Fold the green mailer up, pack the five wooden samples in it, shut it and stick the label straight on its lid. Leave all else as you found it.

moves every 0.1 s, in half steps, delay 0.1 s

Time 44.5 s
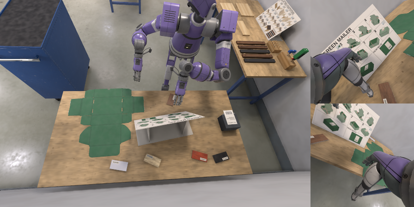C563 R483726429500600500489500401096t515488623i521606624m504606625r487607622e484701524 L550713375500600500511500599096t515512623i521394624m504394625r487393622e625687404

hold
R500508500 L500508500e488534515
R501522502502500499500e489502506 L498524501502500499500e471588536
R501532502e484504508 L499536503e454618549
R500528500e487508505 L501530502e447610553
R499510498498500501500e491504503 L501508497496500499500e446576551
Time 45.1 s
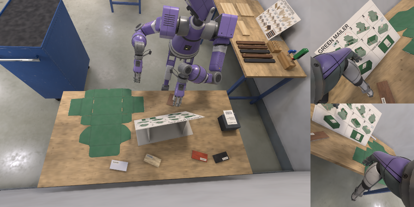C563 R483731429500600501489501401096t515488623i521606624m504606625r487607622e482701525 L549719375500600502512498599096t515512623i521394624m504394625r487393622e619703411

Re495498504 L501496497e462538537
hold
hold
L500502500500500500500
R500500500
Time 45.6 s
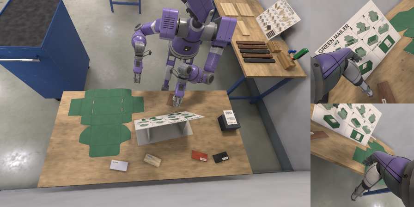C563 R483732429500600500489500401096t515488623i521606624m504606625r487607622e481702525 L550719374500600500511500599096t515512623i521394624m504394625r487393622e612713419

R501500497
R507500491497496499500
R516500479496492495500
R525500470495488493500e490512474
R536498457492484490500e488518462
R545496448490480489500e483518453
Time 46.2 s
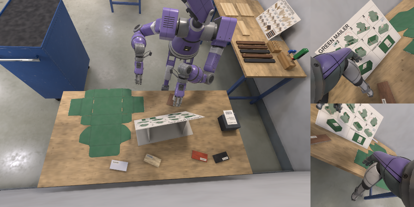C563 R486732425503600498494498400096t515488623i521606624m504606625r487607622e480703522 L550719374500600500511500599096t515512623i521394624m504394625r487393622e612713419

R553494440490476489500e480516444
R560490436490472489500e476514434
R563484434488468490500e476510428
R564482436488468491500
R563480439489468493500
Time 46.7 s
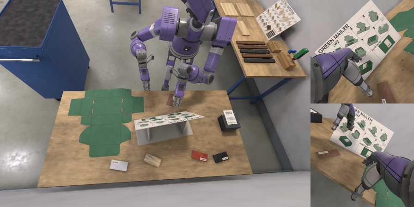C563 R501730408514599491518488402096t515488623i521606624m504606625r487607622e473707505 L550719374500600500511500599096t515512623i521394624m504394625r487393622e612713419

R560478442490468495500e471486421
R555476446490468497500e470476422
R544478452491470499500e472470429
R533480456494474500500e474464435
R522482462495478504500e475458443
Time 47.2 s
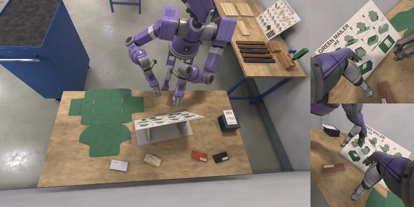C563 R516724392520597488545480413096t515488623i521606624m504606625r487607622e465702484 L550719374500600500511500599096t515512623i521394624m504394625r487393622e612713419

R510484464496482506500e476454451
R499486468496486506500e479452459
R492486471496490506500e480452469
R485488476498494507500e482454475
R479490478498498507500e485458482
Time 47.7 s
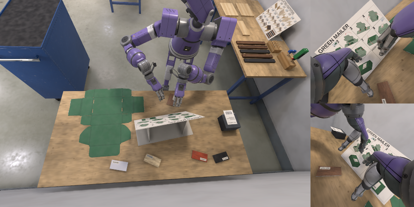C563 R518720383516598488559480422096t515488623i521606624m504606625r487607622e459690471 L550719374500600500511500599096t515512623i521394624m504394625r487393622e612713419

R478490480498498505500e487462488
R480490486499498504500e491468493
R483492489499500504500e492476496
R487494492e495484498
R492498495e496492501
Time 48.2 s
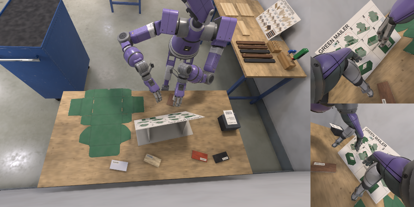C563 R513717378511599487562483423096t515488623i521606624m504606625r487607622e456680467 L550719374500600500512500599096t515512623i521394624m504394625r487393622e612713419

hold
hold
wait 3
B500499500
B500497500
B500495501
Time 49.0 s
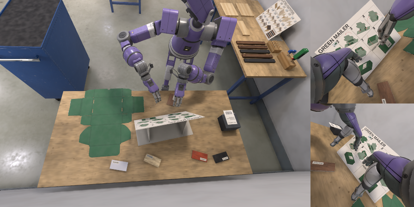C563 R512717378511598487562483423096t515488623i521606624m504606625r487607622e456679467 L550719374500600500511500599096t515512623i521394624m504394625r487393622e612713419

B500493502
B500491502
B499489502
B499487502
B499485502
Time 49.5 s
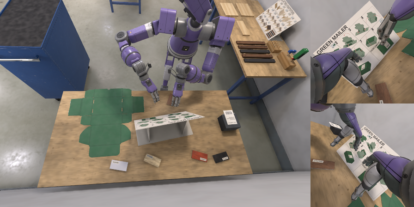C563 R508717378511598487562483424096t515488623i521606624m504606625r487607622e452679467 L546719375500600500511500599096t515512623i521394624m504394625r487393622e608713420

B500483503
B500481503
B499478503
B499477504
B499476504
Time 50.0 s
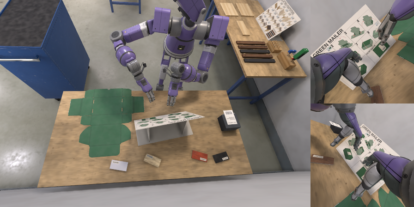C563 R500717378511598487563483424096t515488623i521606624m504606625r487607622e442679467 L538719376500600500510500600096t515512623i521394624m504394625r487393622e599713421

R500500500 B499474504
B499472505
B499471505
B499470505
B499468505
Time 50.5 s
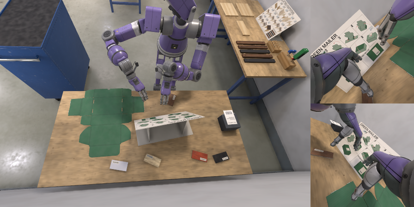C563 R487717379511598487564483425096t515488623i521606624m504606625r487607622e428679467 L525719377500600500508500600096t515512623i521394624m504394625r487393622e586713424

B499466506
B499466506
B499465506
B499464506
B499462507
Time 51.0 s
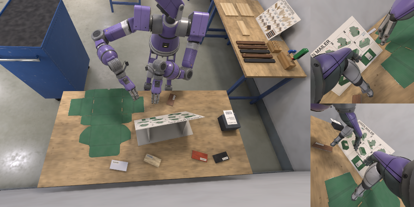C563 R471717380512598487566483427096t515488623i521606624m504606625r487607622e411679466 L509719379500600500506500600096t515512623i521394624m504394625r487393622e569713426

B499461507
B499461506
B499461506
B499460507
B499459507
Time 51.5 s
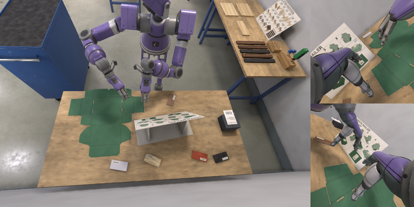C563 R453717380512598488568483428096t515488623i521606624m504606625r487607622e391679465 L491719380500600500504500600096t515512623i521394624m504394625r487393622e550713429

B499460506
B499460506
B499460507
B498460507
B498460507
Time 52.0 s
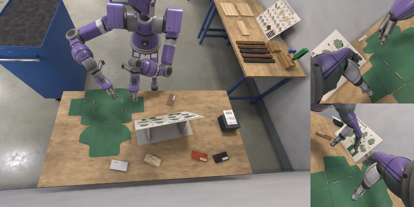C563 R434717380512598488569483430096t515488623i521606624m504606625r487607622e369679463 L472719381500600500501500600096t515512623i521394624m504394625r487393622e530713431

B499460507
B499461507
B499462506
B499462506
B499463506
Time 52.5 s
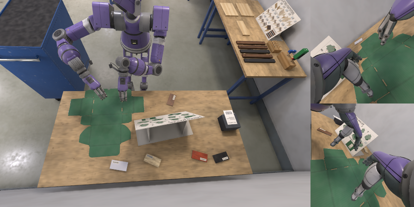C563 R416717379513599488571483432096t515488623i521606624m504606625r487607622e349679460 L454719381500600500498500600096t515512623i521394624m504394625r487393622e510713433

B499464506
B499464506
B499466506
B499467506
B499468506
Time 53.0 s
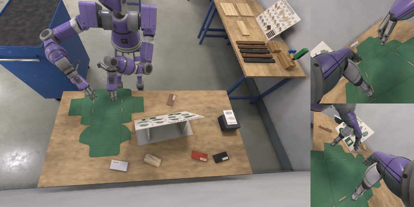C563 R398717378513598489573483434096t515488623i521606624m504606625r487607622e330679458 L437719381500600500496500600096t515512623i521394624m504394625r487393622e492713434

B499470505
B499471504
B499472504
B499474505
B499475505
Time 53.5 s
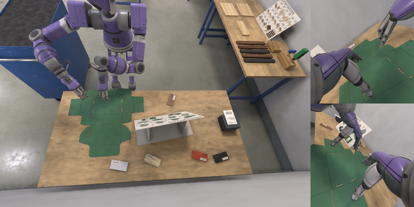C563 R384717377513598489574483435096t515488623i521606624m504606625r487607622e314679455 L423719380500600500494500600096t515512623i521394624m504394625r487393622e476713435

B499477504
B499480503
B500482503
B500483503
B500485502
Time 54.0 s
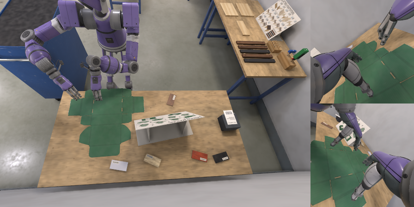C563 R374717376513598489575483436096t515488623i521606624m504606625r487607622e303679453 L412719380500600500493500600096t515512623i521394624m504394625r487393622e465713435

B499487502
B499489502
B500491502
B500493501
B500496501
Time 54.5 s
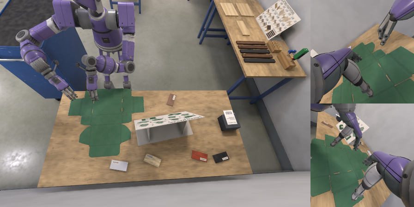C563 R368717376513598489575483437096t515488623i521606624m504606625r487607622e296679452 L406719380500600500492500600096t515512623i521394624m504394625r487393622e459713435

B500498500
hold
hold
hold
hold
Li498500500m500512501r500507501
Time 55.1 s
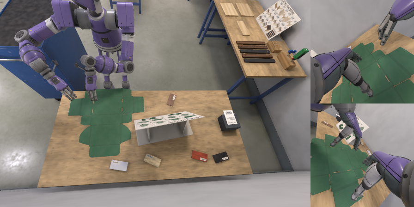C563 R367717375513598489575483437096t515488623i521606624m504606625r487607622e295679452 L405719379500600500492500600096t515512623i521394624m504394625r487393622e458713435

Li496500500m500543488r500533498
Li495500500m501558464r502561474
Lm502542455r502554453
Li498500500m502518467r504528451
Lm501504486r501506474
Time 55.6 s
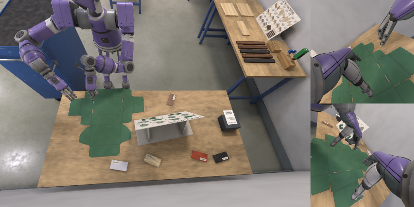C563 R367717375513598489575483437096t515488623i521606624m504606625r487607622e295679452 L405719379500600500492500600072t515512623i516396624m505454585r490458585e458713435

Lm500502493r500501492
Lr500500496
R506502498500498500500t500505501i500495501m500495500r500495500 L504504505t500495501i500505501m500500497
R515510495501494502500t500510501i500490501m500489500r500489500 L509512514497500499500t500490502i500510502
R531520491499488504500t500511501i500488501m500488500r500488500 L520526527494500500500t500488501i500512501r500500499
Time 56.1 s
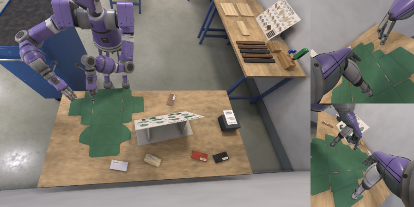C563 R368717375513599489576483438096t515491624i521602625m504603625r488603622e296680451 L406720380500600500492500600067t515509624i515398625m506456575r490460567e458713435

R548530487498482507500t500513500i500488500m500488500r500488500 L532540542492500501500t500489499i500513495
R562536482499476509500t500512500i500489500m500488500r500488500 L541550553491500499500t500490494i500511491
R567542480497472510500t500512500i500489500m500488500r500488500 L545556558489500498500t499489488i500511484
R573546478497470510500t500513500i500489500m500488500r500488500 L548560561489500498500t501489484i501510487
R575546479497472510500t500511500i500489500m500488500r500488500 L548560563489500500500t500493489i500503492
